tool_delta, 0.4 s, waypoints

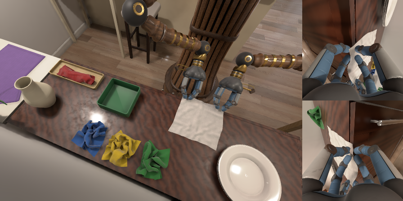R 233 736 418, -23 61 -76, 80 56 20, 19, tips 0 -20 178, 19 0 177, 0 18 178, -19 0 178. L 414 735 350, -35 60 -72, 45 -56 -69, 26, tips 0 23 179, 22 0 179, 0 -22 179, -23 0 179. Base. Camera 745, 2 88 47, 100 -2 0

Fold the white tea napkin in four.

R500500500499500501493t500504500i497500502m500497501r503500501 L500500500500500500485t500491500i492500500m500508500r508500500 B500500500
